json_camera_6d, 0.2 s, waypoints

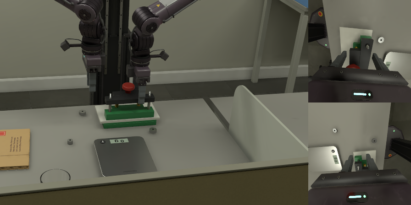R -213 -59 1744, -7 89 46, -25 -46 85, 39. L -55 -27 1815, -6 89 46, 26 46 -85, 79. Base. Camera 917, 7 -89 -46
{"right": {"position": [-0.213, -0.059, 1.744], "rotation": [-0.965, 0.060, -0.255, -0.254, -0.460, 0.851], "gripper": 0.039}, "left": {"position": [-0.055, -0.027, 1.815], "rotation": [0.964, -0.062, 0.257, 0.256, 0.459, -0.851], "gripper": 0.079}, "base": [0.000, 0.000, 0.000]}

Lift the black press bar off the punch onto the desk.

{"right": {"position": [-0.213, -0.059, 1.744], "rotation": [-0.965, 0.060, -0.255, -0.253, -0.460, 0.851], "gripper": 0.039}, "left": {"position": [-0.055, -0.027, 1.814], "rotation": [0.964, -0.063, 0.257, 0.256, 0.460, -0.850], "gripper": 0.039}, "base": [0.000, 0.000, 0.000]}
